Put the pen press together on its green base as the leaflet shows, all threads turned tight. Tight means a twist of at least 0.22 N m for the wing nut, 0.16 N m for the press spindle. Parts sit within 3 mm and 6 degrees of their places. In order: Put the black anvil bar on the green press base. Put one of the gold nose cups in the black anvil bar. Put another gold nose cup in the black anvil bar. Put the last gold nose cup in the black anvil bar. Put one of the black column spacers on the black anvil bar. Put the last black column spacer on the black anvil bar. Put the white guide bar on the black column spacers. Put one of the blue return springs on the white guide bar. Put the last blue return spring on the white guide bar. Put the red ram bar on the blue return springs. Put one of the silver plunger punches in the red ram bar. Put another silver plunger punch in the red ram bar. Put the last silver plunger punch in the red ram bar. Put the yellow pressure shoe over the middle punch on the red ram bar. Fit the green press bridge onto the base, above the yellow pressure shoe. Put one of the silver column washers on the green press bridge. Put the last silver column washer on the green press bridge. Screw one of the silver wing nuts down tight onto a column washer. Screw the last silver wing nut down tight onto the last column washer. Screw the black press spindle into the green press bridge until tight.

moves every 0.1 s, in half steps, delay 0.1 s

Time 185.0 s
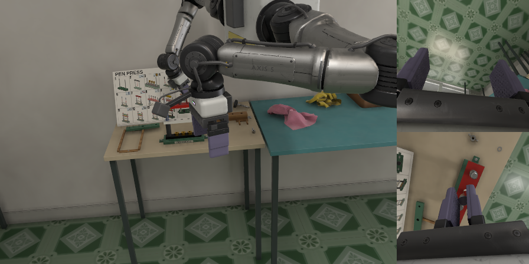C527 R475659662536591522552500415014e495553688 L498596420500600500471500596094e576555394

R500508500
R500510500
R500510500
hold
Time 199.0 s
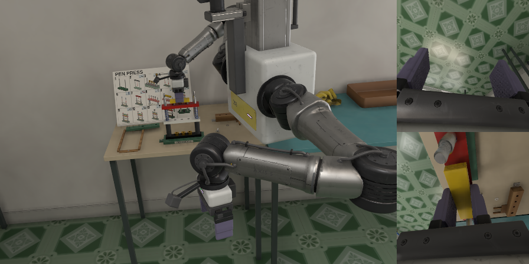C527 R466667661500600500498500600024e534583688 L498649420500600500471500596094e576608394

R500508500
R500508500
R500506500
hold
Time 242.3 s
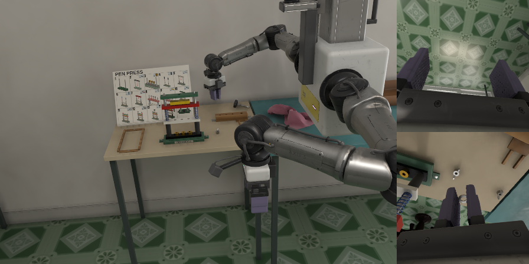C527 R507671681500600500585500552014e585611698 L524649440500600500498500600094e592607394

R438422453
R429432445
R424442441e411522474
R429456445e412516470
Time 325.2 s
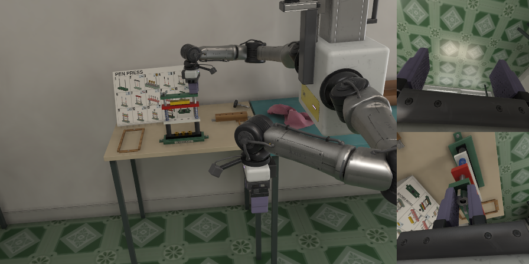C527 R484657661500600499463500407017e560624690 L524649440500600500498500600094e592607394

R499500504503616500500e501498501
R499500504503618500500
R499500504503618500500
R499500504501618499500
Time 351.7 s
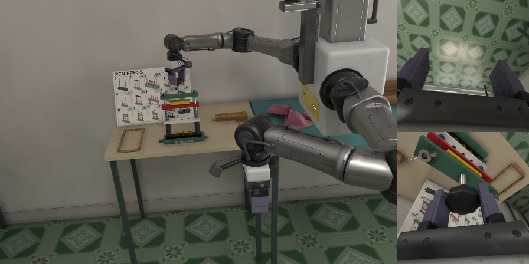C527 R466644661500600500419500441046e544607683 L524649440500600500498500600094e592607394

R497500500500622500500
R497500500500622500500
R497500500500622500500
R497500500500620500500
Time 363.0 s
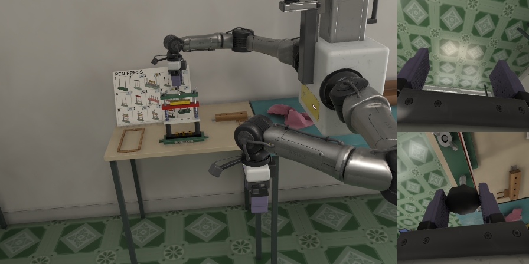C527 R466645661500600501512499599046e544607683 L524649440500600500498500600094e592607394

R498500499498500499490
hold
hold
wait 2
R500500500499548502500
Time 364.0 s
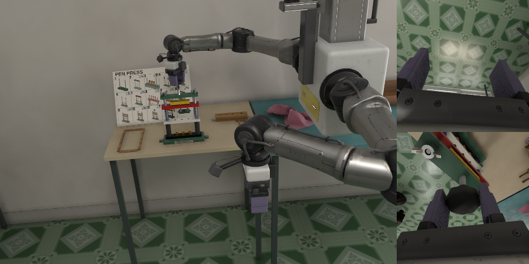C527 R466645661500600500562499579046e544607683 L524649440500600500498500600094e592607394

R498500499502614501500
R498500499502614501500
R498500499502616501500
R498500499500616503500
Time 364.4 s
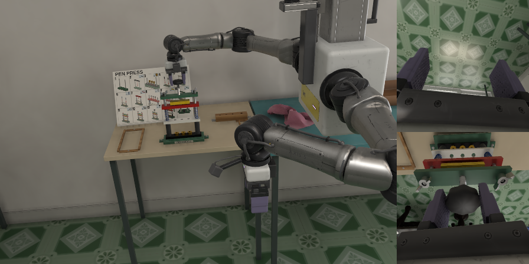C527 R466645661501600500600499506046e544607683 L524649440500600500498500600094e592607394

R497500497500616503500e502498501
R497500497502616501500
R497500497502614501500
R496500499502614501500
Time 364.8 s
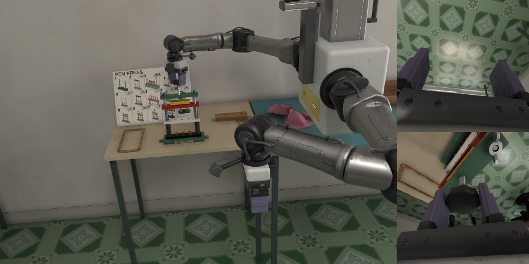C527 R466645661501600500571499429046e544607683 L524649441500600500498500600094e592607394

R496500499502616501500
R496500499502616501500e500496500 Le500502500
R497500500502616501500
R497500500503616500500
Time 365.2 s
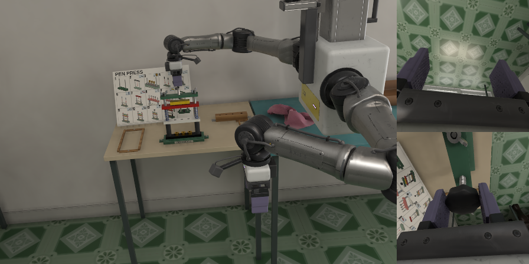C527 R466645661501600499494499400046e544607683 L525649440500600500498500600094e592607394

R497500500503616500500
R497500500503614500500
R497500500503614500500
R497500500501616499500e497496500
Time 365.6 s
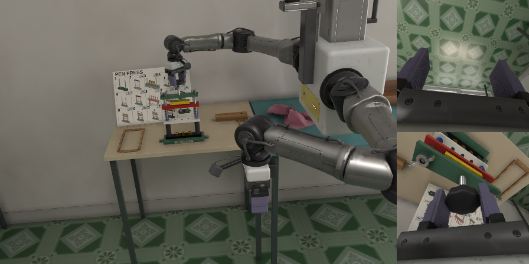C527 R466646661500600499422499438046e545608683 L524649440500600500498500600094e592607394

R497500500501616499500
R499500501501616499500
R499500501501616499500
R499500501501616499500
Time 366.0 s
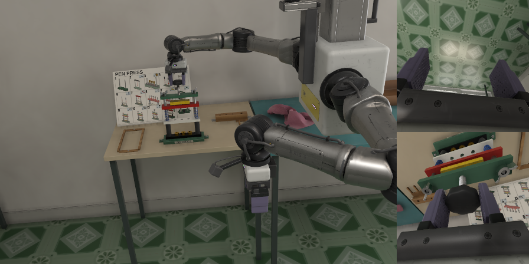C527 R466646661499600500402499518046e545607683 L524649440500600500498500600094e592607394

R499500501499608499510
R499500501499568499500
R500500500500526500500
hold
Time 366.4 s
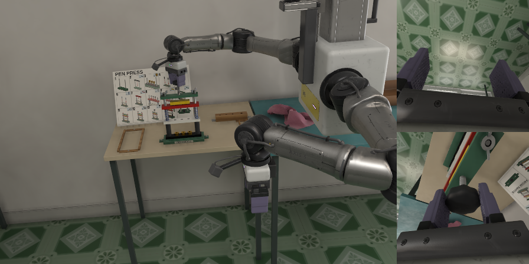C527 R466646661500600500437499578046e544608683 L524649440500600500498500600094e592607394

hold
R500500500
R500500500499492499500
R500500500499452499500e499492501
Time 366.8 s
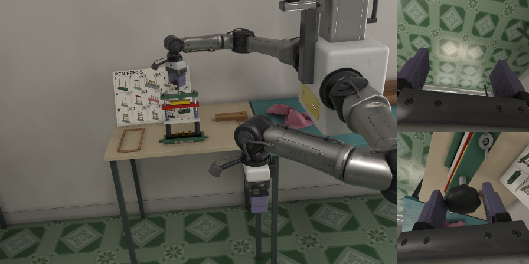C527 R466646661500600500439499579056e544608683 L524649440500600500498500600094e592607394

R500500500500410500500
R500498500500390500500
R500500500500386500500
R500500500500384500500
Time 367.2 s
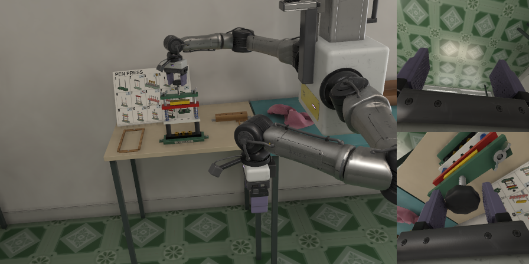C527 R466646661500600500404500526056e544607683 L524649440500600500498500600094e592607394

R500502500500384500500
R500500500500384500500
R500500500500384500500
R500500500500386500500e500494500 Le500502500
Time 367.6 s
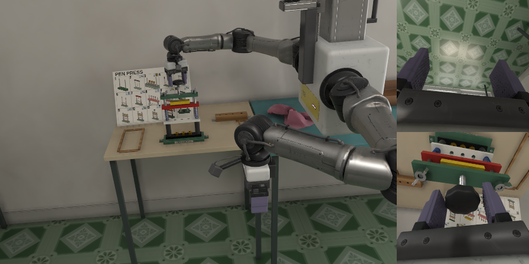C527 R466646661500600500411500454056e544608683 L524649440500600500498500600094e592607394

R500500500500386500500
R500498500500384500500
R500500500500384500500
R500500500500386500500
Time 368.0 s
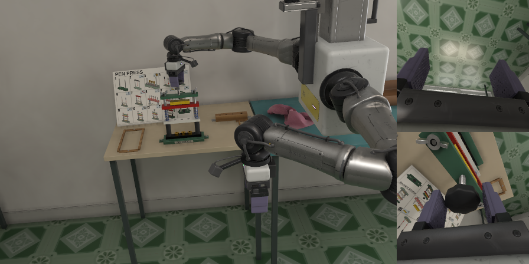C527 R466646661500600500486500401056e544607683 L524649440500600500498500600094e592607394

R500500500500386500500
R500500500500384500500
R500500500499384499500e499494501
R500500500499384499500
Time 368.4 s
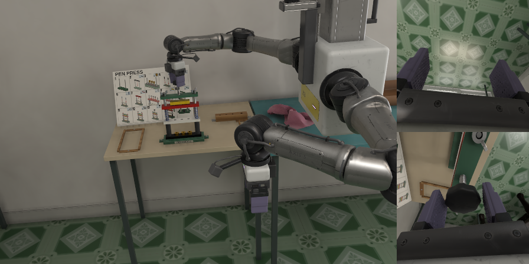C527 R466646661500600500556500417056e544608683 L524649440500600500498500600094e592607394

R499500501500386500500
R500502500500386500500
R500500500500384500500
R500500500500384500500
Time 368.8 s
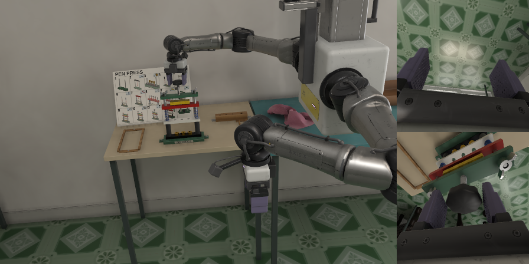C527 R466646661500600500600500498056e544607683 L524649440500600500498500600094e592607394

R500500500500384500500
R500500500500386500500
R500500500500386500500e500492500 Le500502500
R500500500500384500500
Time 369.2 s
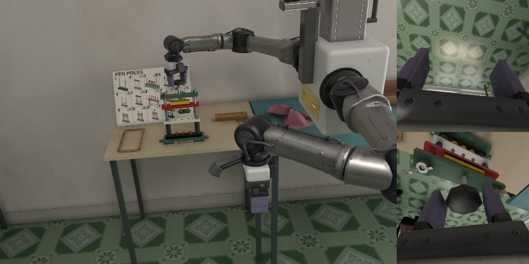C527 R466646661500600500568500573056e544607683 L524649440500600500498500600094e592607394

R500498500500392500460
R500500500500432500460
R500500500500474500460
hold
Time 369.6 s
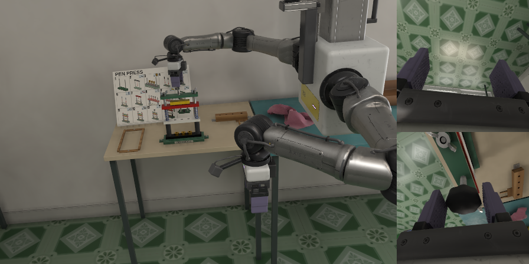C527 R466646661500600500513500599056e544607683 L524649440500600500498500600094e592607394

hold
hold
hold
hold
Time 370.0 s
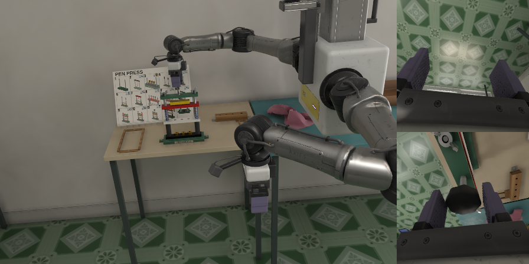C527 R466646661500600500512500599048e544607683 L524649440500600500498500600094e592607394

R500500500500500500460
R500500500500500500490
R500500500500500500490
R500500500500500500490
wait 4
R500500500500548500500
R500500500500594500500
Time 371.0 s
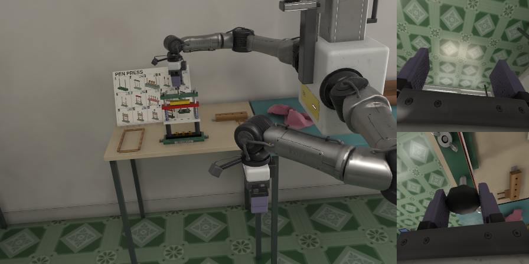C527 R466646661500600500512500599046e545607683 L524649440500600500498500600094e592607394

R500500500500614500500
R498500499500614500500
R500500497500616500500e499496502
R500500497500616500500
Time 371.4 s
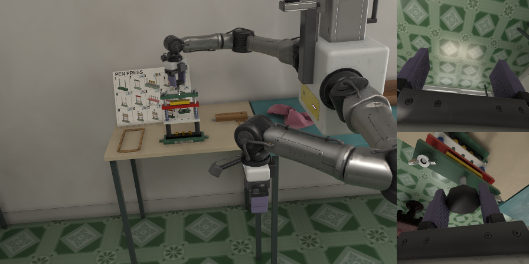C527 R466646661500600500577500564046e544608683 L524649440500600500498500600094e592607394

R498500499500614500500
R498500499500614500500
R498500499500616500500
R497500497500616500500
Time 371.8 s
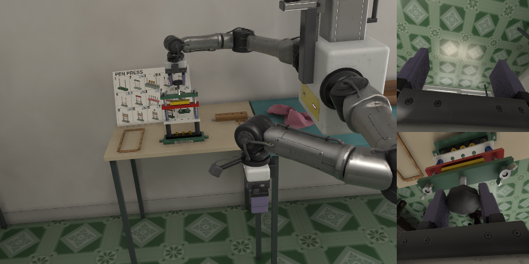C527 R466646661500600500597500475046e545608683 L524649440500600500498500600094e592607394

R497500497500616500500e499496502
R497500497500614500500
R497500497500614500500
R496500499500616500500
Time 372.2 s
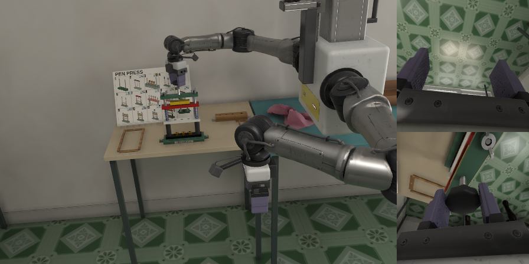C527 R466646661500600500554500416046e545607683 L525649440500600500498500600094e592607394

R496500499500616500500
R496500499502616501500
R496500499501616501500e499496501
R494500500501616501500
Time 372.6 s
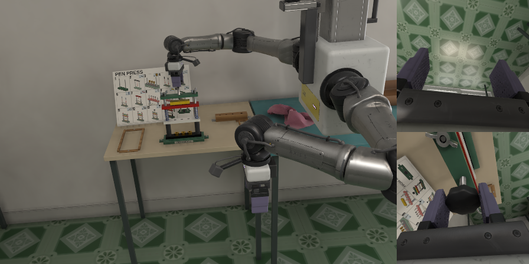C527 R466646661500600500463500407046e545608683 L524649440500600500498500600094e592607394

R496500502501614501500
R496500502501614501500
R496500502500616500500
R496500502500616500500
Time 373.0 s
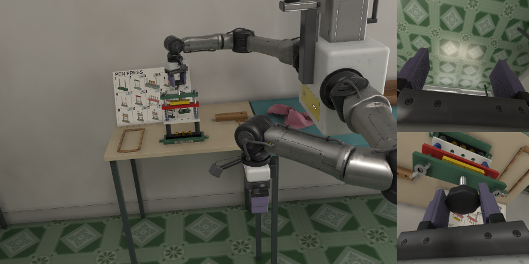C527 R466646661500600500410500456046e545608683 L524649440500600500498500600094e592607394

R497500500501616499500e499496501
R499500501501616499500
R499500501501616499500
R499500501500608500510
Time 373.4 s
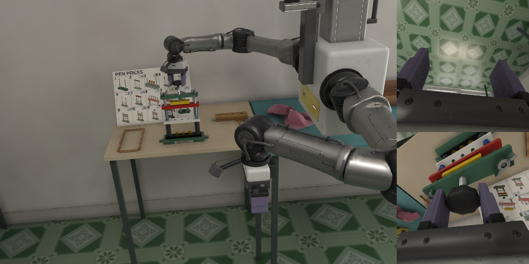C527 R466646661500600500407500538046e544608683 L524649440500600500498500600094e592607394

R499500501500568500500
R499500501500526500500
hold
hold
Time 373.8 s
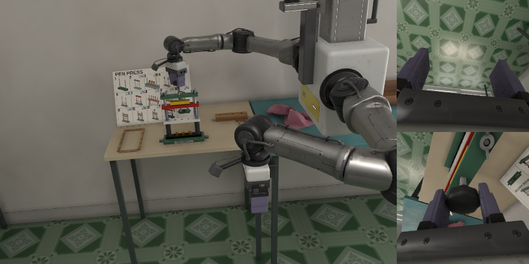C527 R466646661500600500439500579046e544608683 L524649440500600500498500600094e592607394

hold
R501500499500492500500
R501500499500454500500
R500500500500410500500
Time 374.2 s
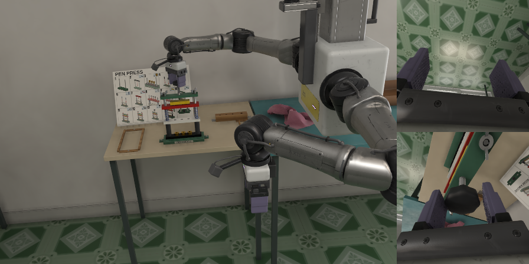C527 R466646661500600500437500578056e544608683 L524649440500600500498500600094e592607394

R500500500500388500500e499494501
R500500500500386500500
R500500500500386500500
R500500500501384499500
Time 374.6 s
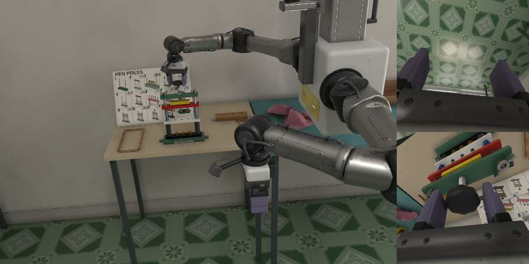C527 R466646661500600500400500506056e544608683 L524649440500600500498500600094e592607394

R500500500500384500500
R500500500500384500500
R500500500500384500500
R500500500500384500500e499494502
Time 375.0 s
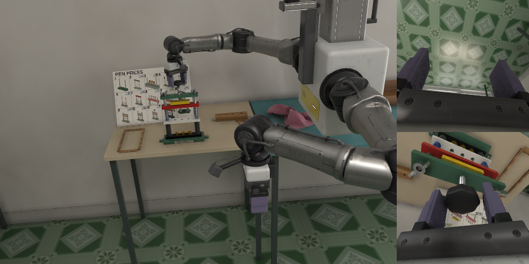C527 R466646661500600500423500437056e544608683 L524649440500600500498500600094e592607394

R500500500500386500500
R500500500500386500500
R500500500500384500500
R500500500500384500500
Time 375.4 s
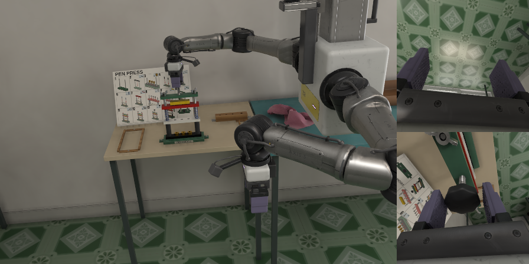C527 R466646661500600500507500400056e544608683 L524649440500600500498500600094e592607394

R500500500500386500500
R500500500499386499500
R500500500499384499500e499494501
R500500500500384500500
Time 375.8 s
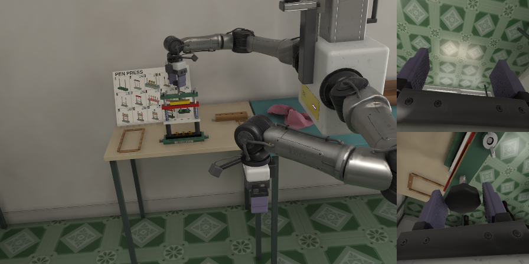C527 R466646661500600500579500439056e544607683 L524649440500600500498500600094e592607394

R499500502500384500500
R500500500500386500500
R500500500500386500500
R500500500500384500500
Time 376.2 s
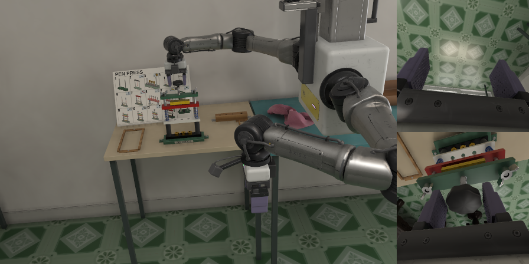C527 R466646661500600500598500519056e544607683 L524649440500600500498500600094e592607394

R500500500500384500500
R500500500500384500500
R500500500500386500500e500494500 Le500502500
R500500500500394500460
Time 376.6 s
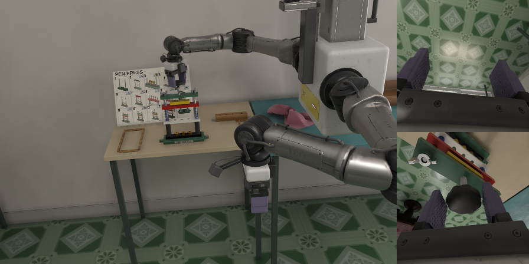C527 R466646661500600500560500580056e544608683 L524649440500600500498500600094e592607394

R500498500500432500460
R500500500500474500460
R500500500500496500460
R500500500500500500460
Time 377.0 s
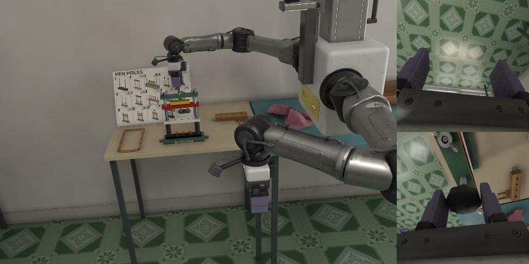C527 R466646661500600500512500599047e545607683 L524649440500600500498500600094e592607394

R500500500500500500490
R500500500500500500490
R500500500500500500490
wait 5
R500500500500548500500
R500502500500594500500
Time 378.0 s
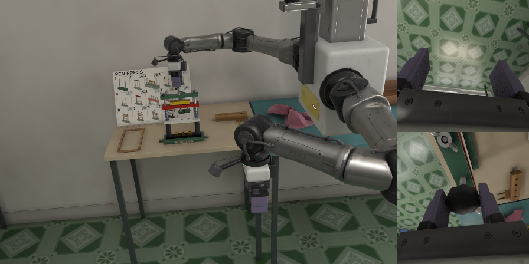C527 R466646661500600500524500597046e545607683 L524649440500600500498500600094e592607394

R500502500500614500500
R500502500500614500500
R500502497500616500500e499496502
R500502497500616500500
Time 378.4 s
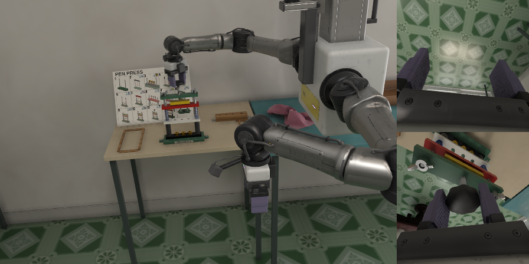C527 R466646661500600500588500547046e545607683 L524649440500600500498500600094e592607394

R498502499500616500500
R498502499500616500500
R498502499500616500500
R497502497500614500500
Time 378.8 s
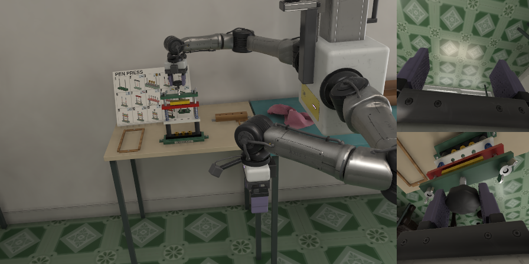C527 R466646661500600500593500464046e545608683 L524649440500600500498500600094e592607394

R497502497500614500500e499496502
R497502497500616500500
R497502497500616500500
R496502499500616500500
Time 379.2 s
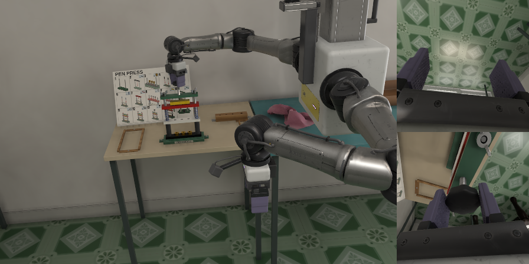C527 R466647661500600500535500406046e545607683 L524649440500600500498500600094e592607394

R496502499502614501500
R496502499502616501500
R496502499502616501500e499498502
R497502500501616501500
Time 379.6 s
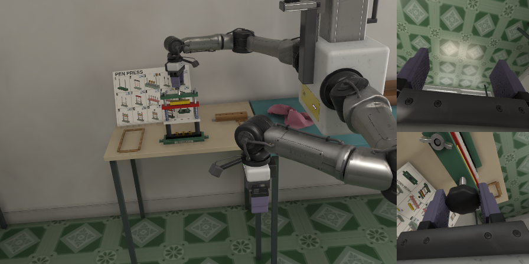C527 R466647661500600500463500407046e545608683 L524649440500600500498500600094e592607394

R496502502502616501500
R496502502500614500500
R496502502500616500500
R496502502501616499500e497496500
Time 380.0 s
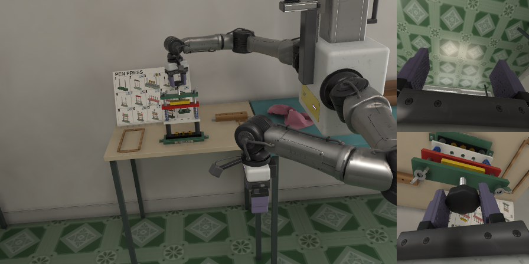C527 R466647661500600500406500466046e545608683 L524649440500600500498500600094e592607394

R497502500501616499500
R499502501501616499500
R499502501500614500500
R499500501500608500510
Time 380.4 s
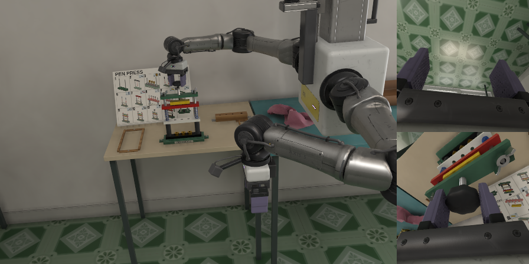C527 R466647661500600500417500556046e545608683 L524649440500600500498500600094e592607394

R499500501500570500500
hold
hold
hold
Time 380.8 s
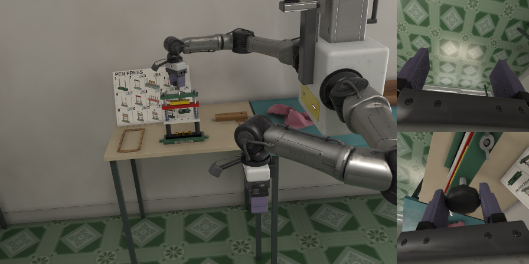C527 R466647661500600500439500579053e544608683 L524649440500600500498500600094e592607394

hold
R501500499500492500500
R500500500500454500500
R500500500500410500500
